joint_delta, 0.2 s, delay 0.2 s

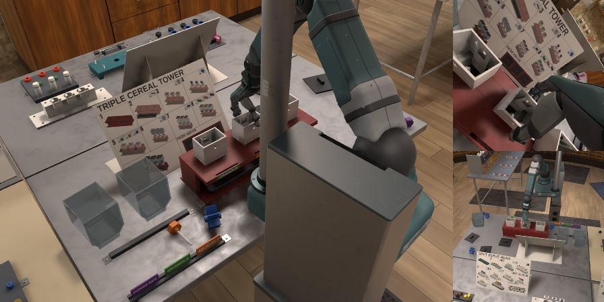R joints -73 41 105 11 -16, 215 518 977, 9 -26 -96, 8 97 -25, 76, tips 15 1 124, 21 92 126, 5 93 125. Torso joints 763. Base. Camera -562 -256 1811, 50 56 -66, 73 -69 -4

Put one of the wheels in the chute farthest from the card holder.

R499449505548501500t500499500i500500500m499500500 B500500500
